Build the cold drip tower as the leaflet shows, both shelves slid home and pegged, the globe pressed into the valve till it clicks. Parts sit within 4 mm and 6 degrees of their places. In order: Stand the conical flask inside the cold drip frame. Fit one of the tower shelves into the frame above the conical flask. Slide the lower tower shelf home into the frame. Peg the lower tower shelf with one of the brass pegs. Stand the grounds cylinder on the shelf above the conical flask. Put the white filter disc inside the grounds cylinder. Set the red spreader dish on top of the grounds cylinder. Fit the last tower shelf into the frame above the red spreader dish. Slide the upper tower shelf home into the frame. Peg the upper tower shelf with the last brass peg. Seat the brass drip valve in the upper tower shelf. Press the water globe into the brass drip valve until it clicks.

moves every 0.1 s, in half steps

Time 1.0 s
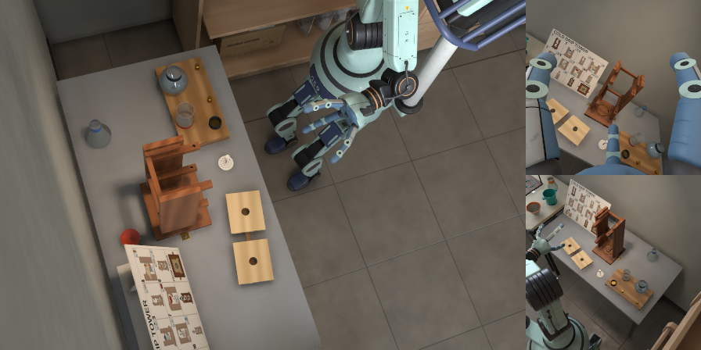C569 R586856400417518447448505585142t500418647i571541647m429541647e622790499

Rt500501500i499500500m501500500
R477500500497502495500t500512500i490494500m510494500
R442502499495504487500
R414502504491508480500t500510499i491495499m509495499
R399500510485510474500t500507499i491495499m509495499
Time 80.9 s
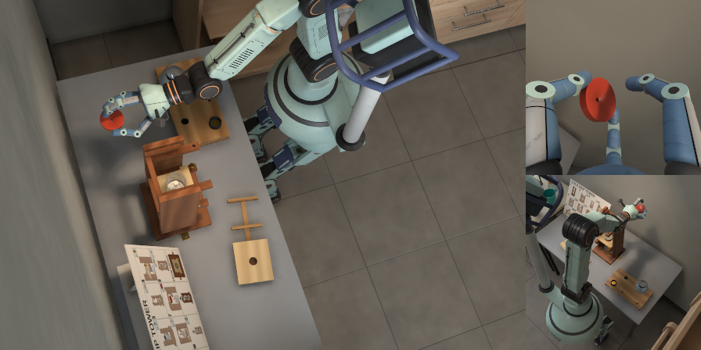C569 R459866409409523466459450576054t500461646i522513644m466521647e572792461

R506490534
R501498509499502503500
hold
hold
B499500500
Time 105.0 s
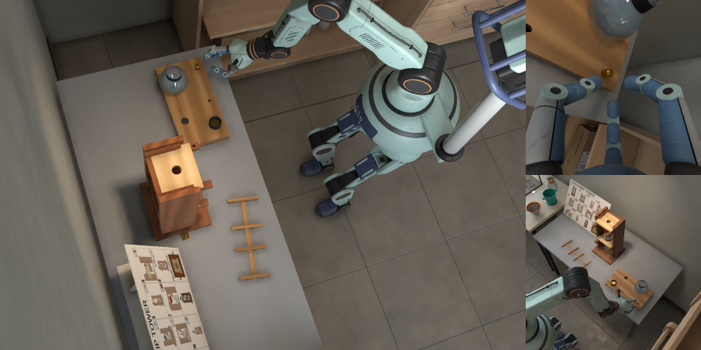C569 R526960502424565506475462589033t500475647i521512647m479512646e593835486

R497504499
R478518499500502500500
R461532500
R457536502
R464530502501500497500
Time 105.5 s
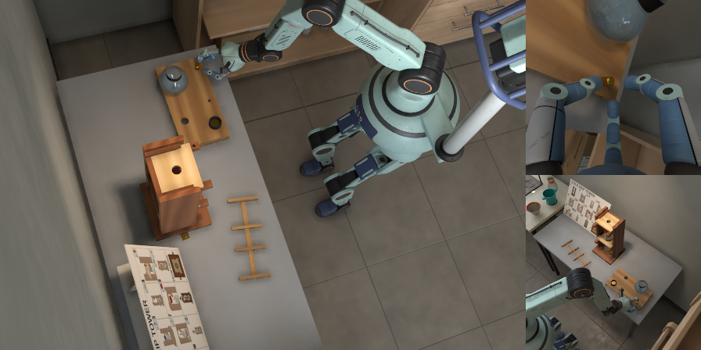C569 R520966502424565506475463589033t500475647i521512647m479512646e590842486

R469526502
R473522502
R484516500
hold
hold
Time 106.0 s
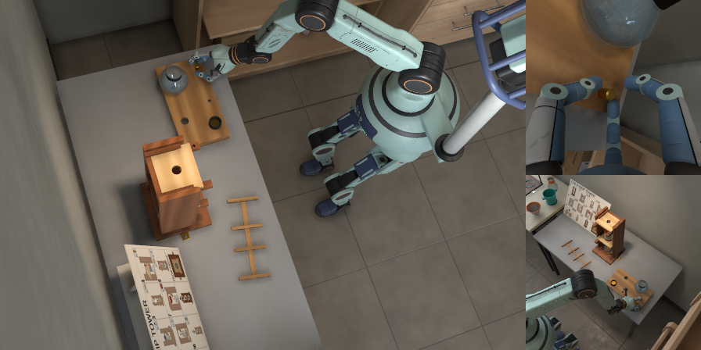C569 R514971503425566506475463589033t500475647i521512647m479512646e587847486

Rt500506500i495497500m504498500
Rt500512500i489494500m509494500
Rt500511500m510494500
Rt500505500i495497499m504498500
Rt500502499i498499499m502499499
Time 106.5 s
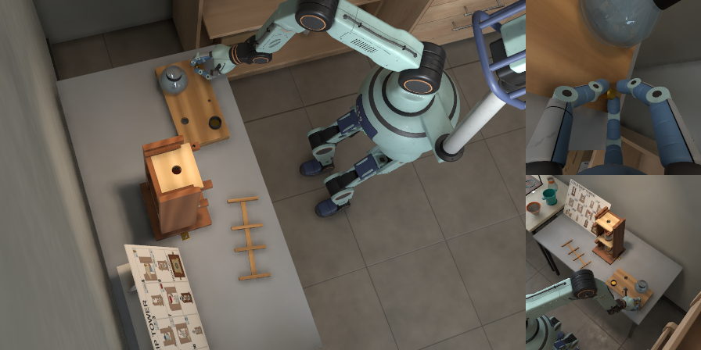C569 R514971503425566507475462589015t500485647i512507646m485510647e587847486

Rt500505497i495497497m505496496
Rt500506496i493496496m508494495
Rt500506497
Rt500506497m508493496
hold
Rm507493496
R500496500
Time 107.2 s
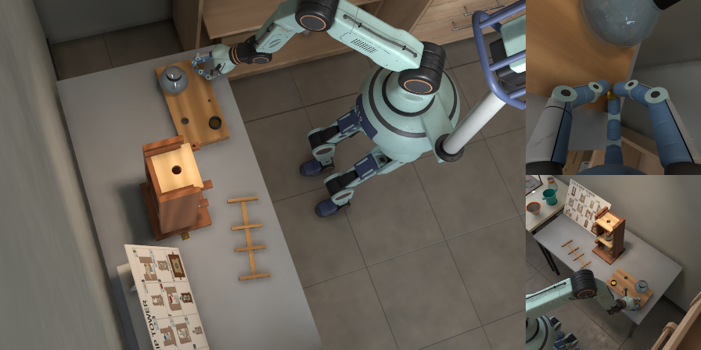C569 R514971503425566507475462589011t500486646i508504644m486509646e587847486

R501476497
R498454489502500499500
R498442464507498496500
R498440441510496494500
R494438427512494493500t500506498i497499499m507492496
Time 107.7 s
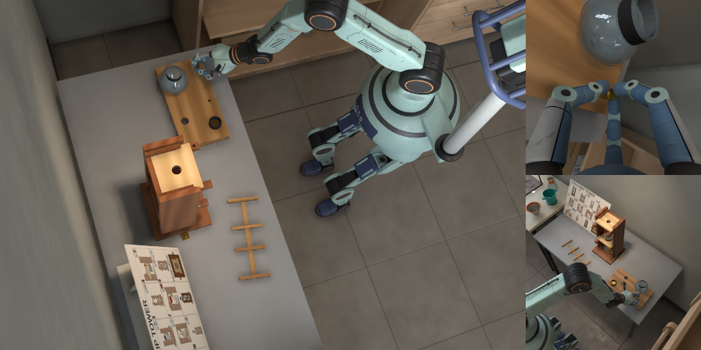C569 R514959495426567508473459587011t500486646i508504644m486509646e591836479

R493438421512492493500
R493440421511492491500
R490436420509490492500
R490436420508490493500
R492434419506490494500
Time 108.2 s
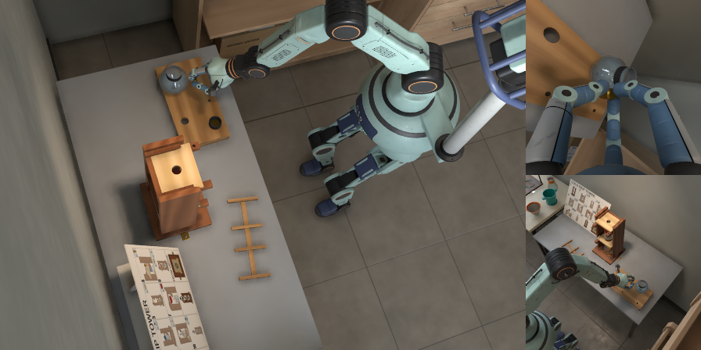C569 R511941474430571509463453580011t500486647i507504644m486509646e600822464

R496436421501488495500t500507497m507491496
R497434423501486495500
R498434425500484496500
R500432424498484497500
R502432425496484498500
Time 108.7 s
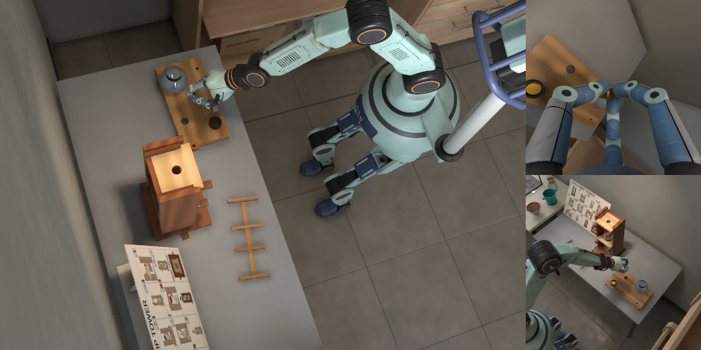C569 R511922450433574499449454573011t500486647i507504644m485508647e613810456

R504432424495482499500
R505432425493480500500
R507434429493480500500i499499499
R509432428491478501500
R511432427489478502500
